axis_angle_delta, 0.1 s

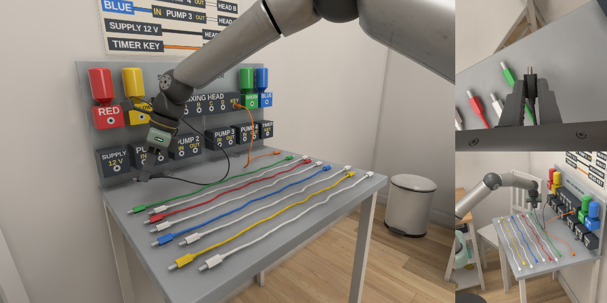R 681 256 77, 17 39 -90, 92 -40 0, 13. Camera 127 422 287, 76 -58 -28, -61 -79 -4

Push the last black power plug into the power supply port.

position: -0.3 0.9 1.0; rotation: -0.05 0.00 -1.00 9.5; gripper: 0.0
